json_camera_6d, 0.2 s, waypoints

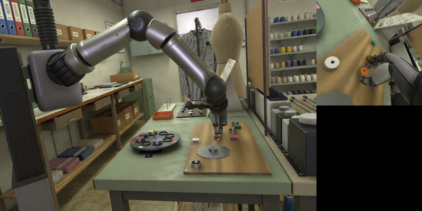R 214 97 816, 11 97 20, 36 -22 90, 33, tips 12 17 104, 20 63 106, 5 62 105, -8 33 54. Base. Camera 304, -11 -97 -20
{"arm": {"position": [0.214, 0.097, 0.816], "rotation": [-0.924, 0.029, 0.380, 0.365, -0.224, 0.904], "gripper": 0.033, "thumb": [0.012, 0.017, 0.104], "index": [0.020, 0.063, 0.106], "middle": [0.005, 0.062, 0.105], "ring": [-0.008, 0.033, 0.054]}, "base": [0.000, 0.000, 0.000]}

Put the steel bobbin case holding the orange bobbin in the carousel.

{"arm": {"position": [0.214, 0.102, 0.818], "rotation": [-0.924, 0.029, 0.380, 0.365, -0.224, 0.904], "gripper": 0.037, "thumb": [0.012, 0.014, 0.104], "index": [0.020, 0.064, 0.106], "middle": [0.005, 0.064, 0.105], "ring": [-0.008, 0.033, 0.054]}, "base": [0.000, 0.000, 0.000]}
